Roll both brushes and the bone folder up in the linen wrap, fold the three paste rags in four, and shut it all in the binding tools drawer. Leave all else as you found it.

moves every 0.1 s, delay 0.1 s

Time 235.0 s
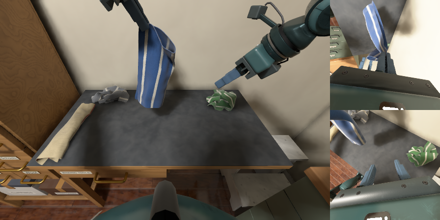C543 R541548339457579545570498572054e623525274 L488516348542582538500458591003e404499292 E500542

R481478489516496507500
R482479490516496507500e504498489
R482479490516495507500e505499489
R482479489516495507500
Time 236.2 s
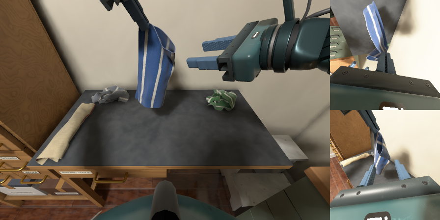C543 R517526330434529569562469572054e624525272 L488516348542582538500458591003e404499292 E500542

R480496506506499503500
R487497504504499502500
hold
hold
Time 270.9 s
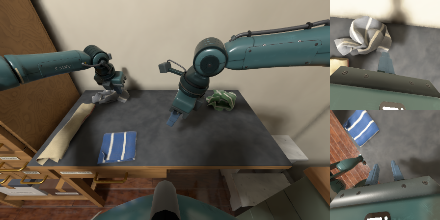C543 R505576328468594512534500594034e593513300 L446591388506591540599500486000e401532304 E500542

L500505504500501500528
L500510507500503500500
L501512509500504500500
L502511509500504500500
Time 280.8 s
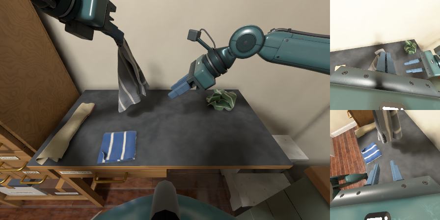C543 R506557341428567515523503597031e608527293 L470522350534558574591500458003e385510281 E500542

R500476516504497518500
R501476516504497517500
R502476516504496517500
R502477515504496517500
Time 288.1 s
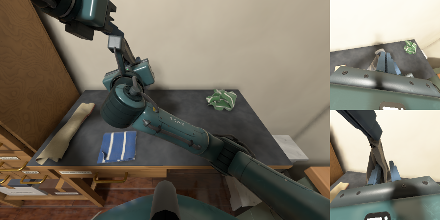C543 R476540353490503599595470510025e541583300 L471522350534558574591500458003e385509281 E500542

hold
hold
hold
hold
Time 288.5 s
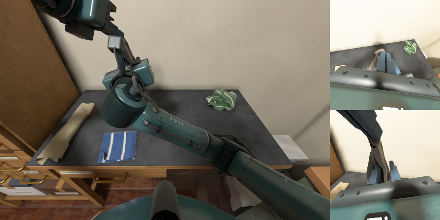C543 R476540353490503599595470510025e541583300 L471522350534558574591500458003e385509281 E500542

hold
hold
hold
hold
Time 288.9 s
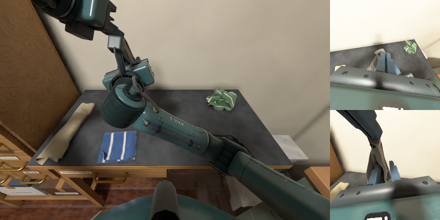C543 R476540353490503599595470510025e541583300 L471522350534558574591500458003e385509281 E500542

hold
hold
hold
R500500500500500500497
hold
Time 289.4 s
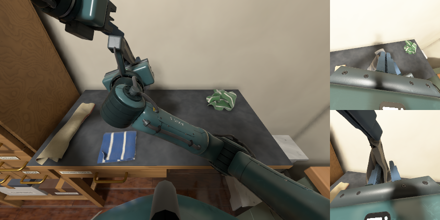C543 R476540353490503599595470510025e541583300 L471522350534558574591500458003e385509281 E500542

R500500500500500500497
hold
R500500500500500500497
hold
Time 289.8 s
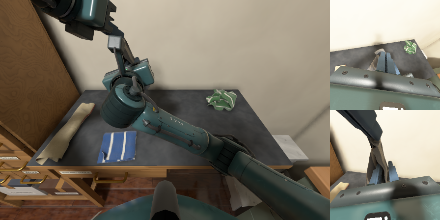C543 R476540353490503599595470510019e541583300 L471522350534558574591500458003e385509281 E500542

R500500500500500500497
hold
R500500500500500500497
hold
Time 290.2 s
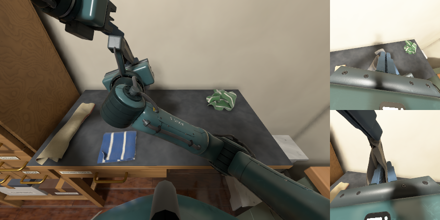C543 R476540353490503599595470510013e541583300 L471522350534558574591500458003e385509281 E500542

R500500500500500500497
hold
R500500500500500500497
hold
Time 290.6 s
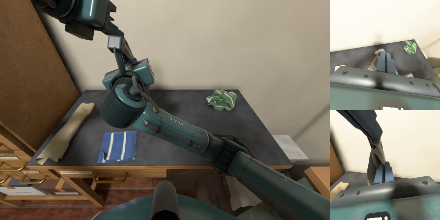C543 R476540353490503599595470510004e541583300 L471522350534558574591500458003e385509281 E500542

hold
hold
hold
R500500500500500500507
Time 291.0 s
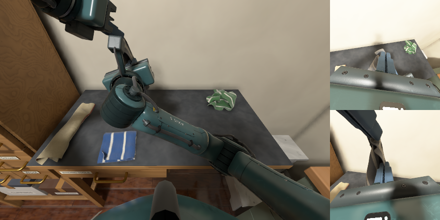C543 R476540353490503599595470510002e541583300 L471522350534558574591500458003e385509281 E500542

hold
hold
hold
hold
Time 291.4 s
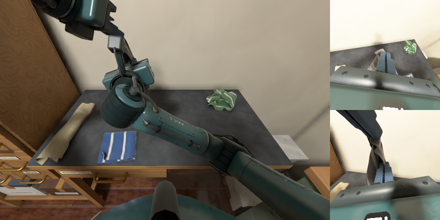C543 R476540353490503599595470510002e541583300 L471522350534558574591500458003e385509281 E500542

L500500500500500500540
L500500500500500500540
L500500500500500500537
hold
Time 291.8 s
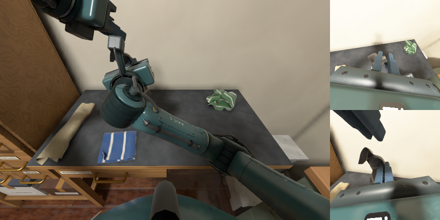C543 R476540353490503599595470510002e541583300 L471522350534558574591500458020e385509281 E500542

hold
hold
hold
hold
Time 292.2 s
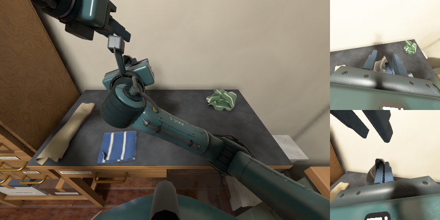C543 R476540353490503599595470510002e541583300 L471522350534558574591500458044e385509281 E500542

hold
hold
hold
hold
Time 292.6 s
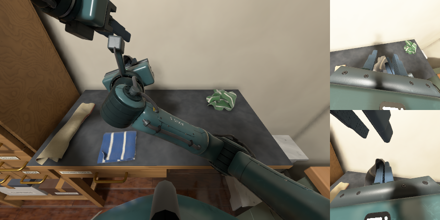C543 R476540353490503599595470510002e541583300 L471522350534558574591500458044e385509281 E500542

Re505494505
Re513481515
R500499500e519469522
Re520462523
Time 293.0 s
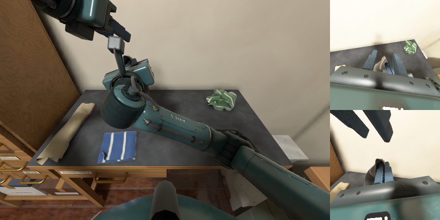C543 R476540353490503599595470510002e544580302 L471522350534558574591500458044e385509281 E500542

R499500500500499500500e518459521
Re515457518
Re513456515
R500499500500500500500e509456511
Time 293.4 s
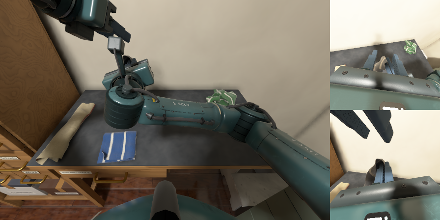C543 R476540353490503599595470511002e551563311 L471522350534558574591500458044e385510281 E500542

Re506456508
Re506454506
R500501500e503454503 Le501503501
Re501455500
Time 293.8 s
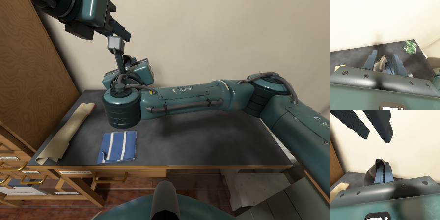C543 R476539354490503599595470510002e554544315 L471521350534558574591500458044e385509281 E500542

Re498455497
R499500499e495454494
Re493455491
R503500502e497466492 L495498496500499500500
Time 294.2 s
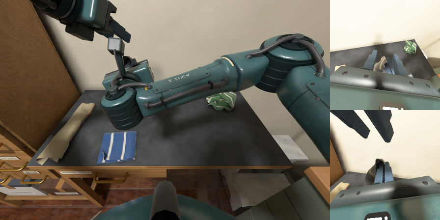C543 R476540353490503599595471510002e553526314 L471522350534558574591500458044e385510281 E500542

R510501504500500499500e507484496 L489496490500498500500
R514502505e513496499 L484494485500496500500
R515501505e515500500 L483494484500496500500
R514501505e515500500 L482494484500496500500
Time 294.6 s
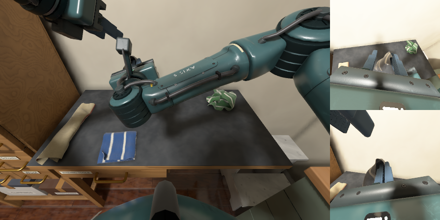C543 R480540355490503599595470510002e555517311 L466520346531558575592500461044e382510278 E500542

R514502505e515500500 L482494484500496500500
R513502504498500497500e514498499 L485497488497495498500
R511502504495501492500e510493497 L491501495492493495500
R509501504493502489500 L494504500488491494500
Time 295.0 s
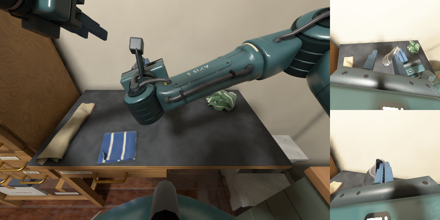C543 R486541357490505599594467511002e561517311 L459519340528559576595497467044e378511272 E500542

R508502504493501488500 L495505501487491493500
R509501503493501487500 L495505501487491493500
R509502503493501487500 L496506500487491493500
R509501503492502487500 L496506500487491493500
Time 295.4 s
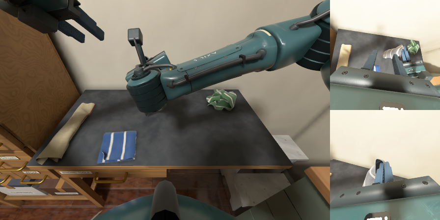C543 R490541358494517598587452513002e564513310 L457520341525570567597483482044e380510274 E500542

R509502503492502488500 L496505500488491493500
R509501503493502488500e501488495 L496505501488491493500e503495502
R509502503493501487500 L496505500487491493500
R509501503492501487500 L496504500487491493500
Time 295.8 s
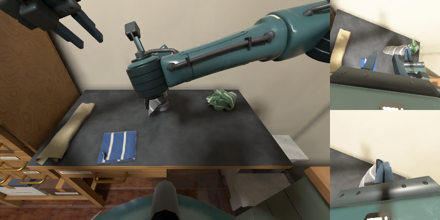C543 R494542359501528596578439517002e565509308 L455523341525579557596471499044e381509275 E500542

R510501503492501488500 L496505500488491493500
R510501503493502488500 L496505500488491493500
R510501502493502487500 L496504499487491493500
R509501502493501487500 L496504500487491493500
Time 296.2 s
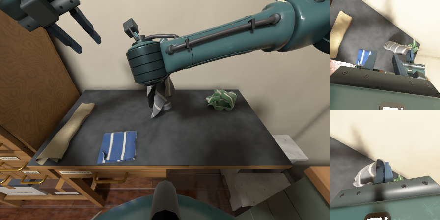C543 R497543360508538592566429523002e565506306 L454525340527585545591463517044e382509277 E500542

R510501503493501488500 L497504500488491493500
R510501503493502488500 L497504500488491493500
R509501502493502487500 L497504499487491493500
R507501501493501490500 L498506500488490492500
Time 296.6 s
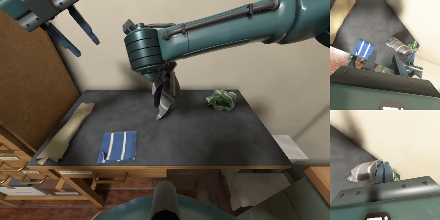C543 R502543361518545588553421530002e564503305 L452526340531590532584459536044e383509278 E500542

R505501500494500496500 L501509500489490492500
R503500499494500500500 L503511501489489492500
R502501499494500501500e503497498 L504511501489489491500
R502501499494500500500 L504512501489489491500
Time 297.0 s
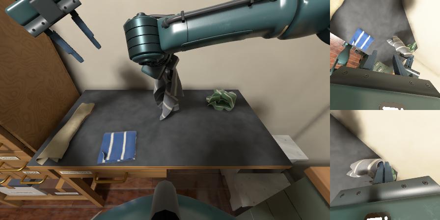C543 R503543361521552583548421537002e564503305 L453530341537590522572457555044e383511280 E500542

R502501499495500500500 L503511500489489491500
R502500499495500501500 L504511501489489491500
R502501499495500501500 L504511501490489491500e497504499
R502500499494500500500 L504511501490489491500
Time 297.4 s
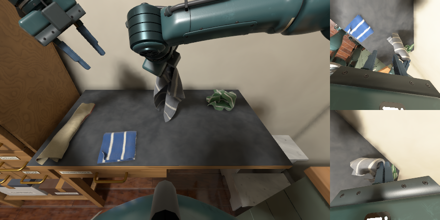C543 R504544361520558579549424543002e565502305 L454535341546588514556459572044e383514281 E500542

R502501498494500500500 L504510500489489491500
R502501498494500501500 L504511501489489491500
R502501499495500501500 L504511502489489491500
R502500499495500500500 L505511501489489491500
